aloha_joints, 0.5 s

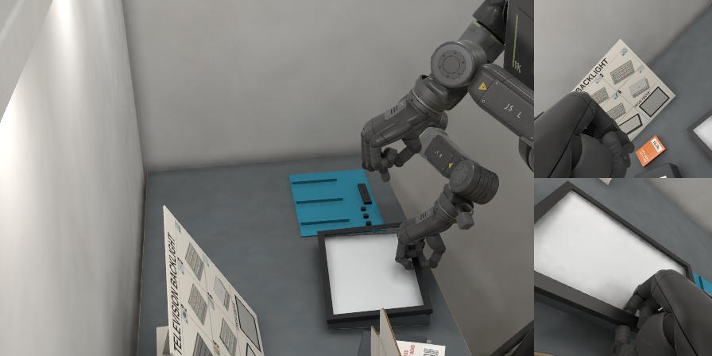R joints 44 -5 -95 93 10 -105 107, 303 116 826, -2 -1 -100, 97 -25 -2, 0, tips 17 37 105, 20 48 107, 6 45 63, -10 43 56, -22 42 51. L joints 56 73 -31 120 76 -85 28, 416 331 1162, 0 0 -100, -98 20 0, 0, tips 21 -44 80, 18 -48 125, 6 -43 74, -10 -40 66, -22 -39 60. Torso joints 382. Base. Camera 693 1589 1827, -6 -89 -46, -99 9 -5
[0.982, 1.276, -0.548, 2.096, 1.332, -1.481, 0.490, 0.00, 0.021, -0.044, 0.080, 0.018, -0.048, 0.125, 0.006, -0.043, 0.074, -0.010, -0.040, 0.066, -0.022, -0.039, 0.060, 0.759, -0.084, -1.653, 1.616, 0.169, -1.839, 1.876, 0.00, 0.017, 0.037, 0.105, 0.020, 0.048, 0.107, 0.006, 0.045, 0.063, -0.010, 0.043, 0.056, -0.022, 0.042, 0.051, 0.382, 0.000, 0.000, 0.000]

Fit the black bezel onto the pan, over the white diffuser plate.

[0.982, 1.276, -0.548, 2.097, 1.333, -1.481, 0.490, 0.00, 0.021, -0.045, 0.080, 0.018, -0.048, 0.125, 0.006, -0.043, 0.075, -0.010, -0.040, 0.066, -0.023, -0.038, 0.060, 0.746, -0.061, -1.654, 1.636, 0.153, -1.810, 1.894, 0.00, 0.019, 0.047, 0.101, 0.023, 0.037, 0.099, 0.006, 0.045, 0.063, -0.010, 0.042, 0.056, -0.021, 0.041, 0.052, 0.382, 0.000, 0.000, 0.000]
